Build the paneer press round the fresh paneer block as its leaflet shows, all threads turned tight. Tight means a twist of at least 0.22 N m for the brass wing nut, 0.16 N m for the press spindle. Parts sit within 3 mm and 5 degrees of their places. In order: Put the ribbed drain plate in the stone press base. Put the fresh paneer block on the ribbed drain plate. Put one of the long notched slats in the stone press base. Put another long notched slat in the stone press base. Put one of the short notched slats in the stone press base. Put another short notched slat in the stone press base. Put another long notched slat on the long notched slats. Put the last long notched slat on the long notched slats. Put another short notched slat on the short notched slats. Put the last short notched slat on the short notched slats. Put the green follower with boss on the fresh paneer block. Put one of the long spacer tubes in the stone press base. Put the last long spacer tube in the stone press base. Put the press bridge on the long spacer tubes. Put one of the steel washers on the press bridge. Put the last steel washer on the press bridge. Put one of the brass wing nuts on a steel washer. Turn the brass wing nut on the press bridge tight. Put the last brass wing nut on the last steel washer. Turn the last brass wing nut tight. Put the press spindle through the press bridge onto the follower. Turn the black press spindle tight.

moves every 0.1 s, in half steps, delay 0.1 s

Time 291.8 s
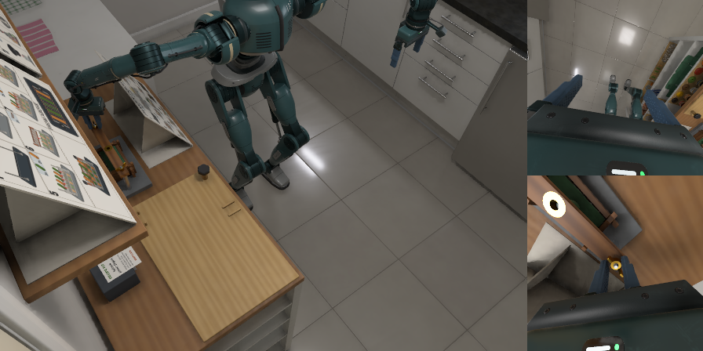C554 R348815535501600500400501494016e414726523 L620754559501600499424500435110e604712632

hold
hold
R503500500500520500495
R502500499500558500504
R503500500500588500500
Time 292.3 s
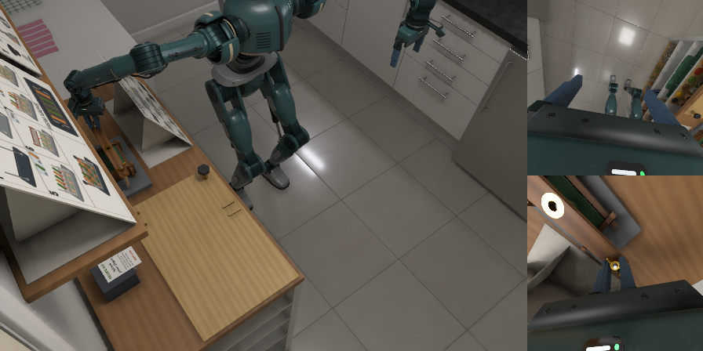C554 R348815535500600500400500504015e414726522 L619754559501600499424500435110e604712632

R503500500500600500500
R503500500499600498500
R503500500499600498500
R502500499500600500500
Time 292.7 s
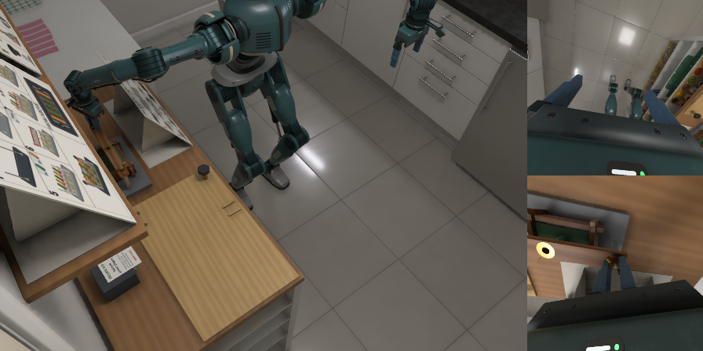C554 R348815535501600500426500567015e415729520 L619754559501600499424500435110e604712632

R503500500500600500500
R503500500500600500500
R503500500500600500500
R502500499500580500500
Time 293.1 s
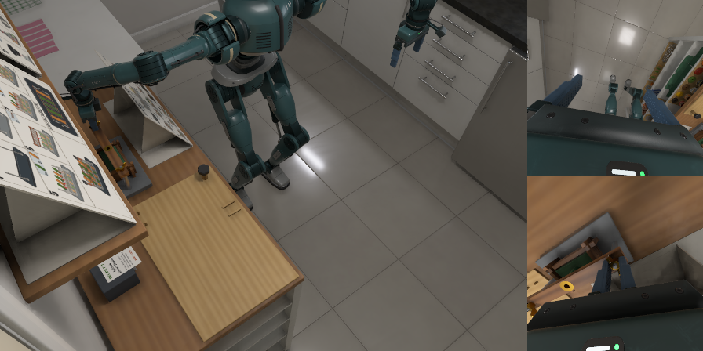C554 R348815535500600500487500599015e416732519 L619754559501600499424500435110e604712632

R502500499500542500500
hold
hold
R500500500500518500500
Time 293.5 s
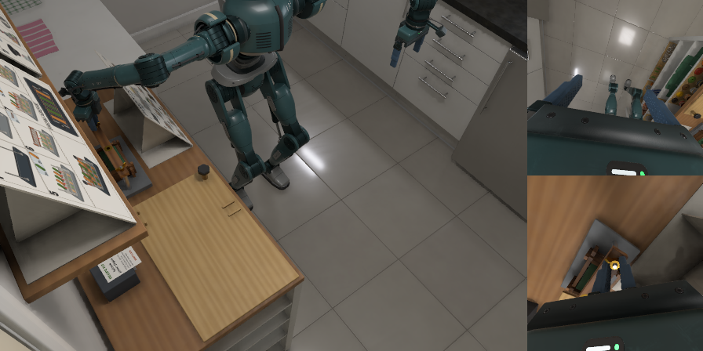C554 R348815535500600500514499599016e416732518 L620754559501600499424500435110e604712632

R500500500500534500500
R500500500500528500500
hold
hold
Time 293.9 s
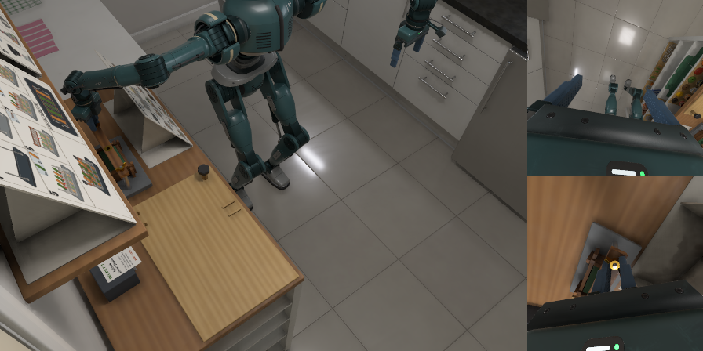C554 R348815535500600500529500596016e416733518 L620754559501600499424500435110e604712632

R502500499500520500500
R502500499500534500500
R502500499500528500500
R500500500502512499504
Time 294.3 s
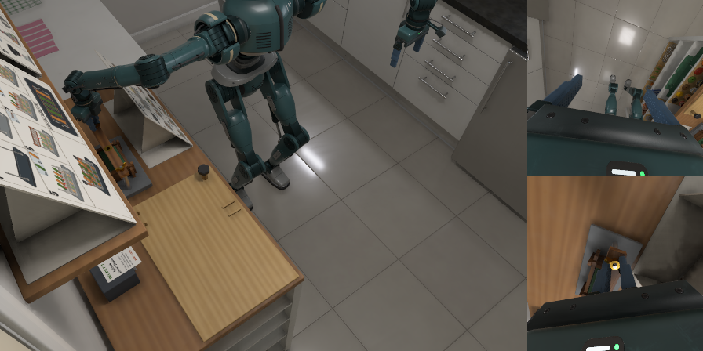C554 R348815535500600500542500591016e416733518 L619754559501600499424500435110e604712632

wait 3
R502500499
hold
hold
R502500499500502500510
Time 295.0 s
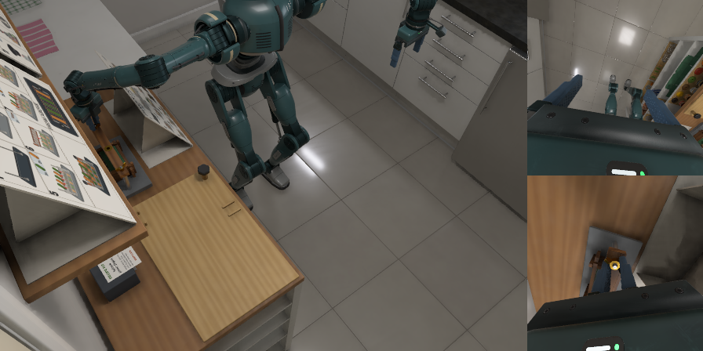C554 R348815535501600501544499590017e416733518 L620754559501600499424500435110e604712632

R502500499500502500506
hold
hold
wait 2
R498492501
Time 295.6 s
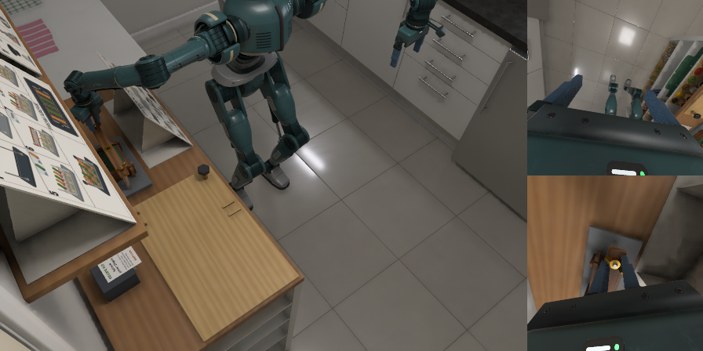C554 R348815535501600501544499590023e417733518 L620754559501600499424500435110e604712632

R498480501
R500462500
R503446500
R512436493499498498500
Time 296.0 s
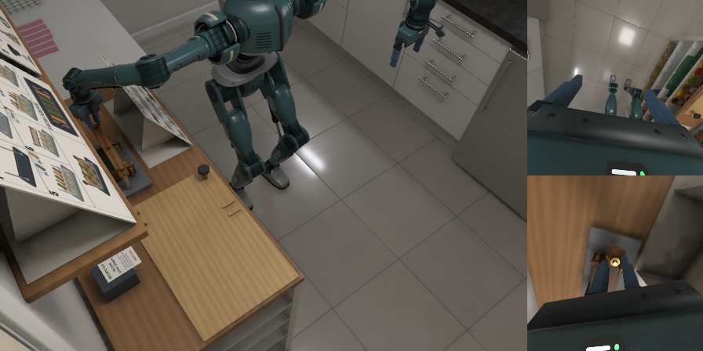C554 R348809535500600501544499590023e418732517 L620754559501600499424500435110e604712632

R521436482499492498535
R541448465500484500500
R561462451500478500500
R582476439500472500500
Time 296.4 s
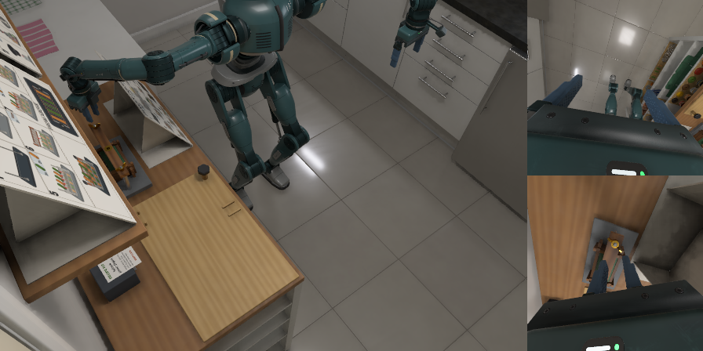C554 R354797530501600500537500593036e429725515 L619754559501600499424500435110e604712632

R593486430502468499500
R595492423502464499500
R592494420500462500500
R593496417500462500500
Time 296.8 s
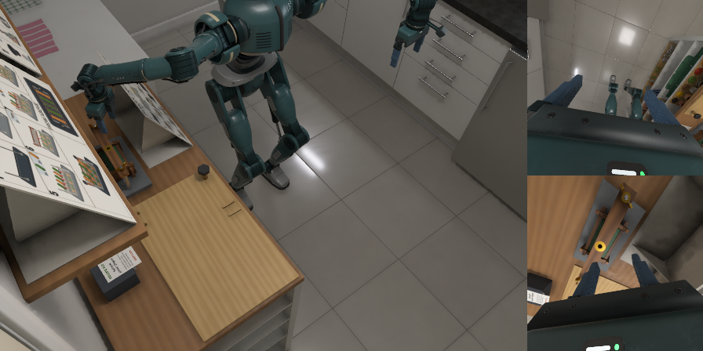C554 R373795515500600501514499599058e448720512 L620754559501600499424500435110e604712632

R591496416502462499500
R592498423500464497500
R597502432499464498500
R602512451499466498500
